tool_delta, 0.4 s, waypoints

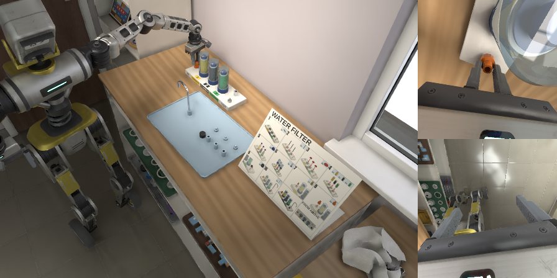R -608 813 582, 0 100 0, -67 0 -74, 110. L -73 1037 1525, 0 100 0, -68 0 -73, 24. Base. Camera 1111, 0 74 67, 100 0 0

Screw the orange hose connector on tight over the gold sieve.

R500500500 L500502500500500438486 B500500500
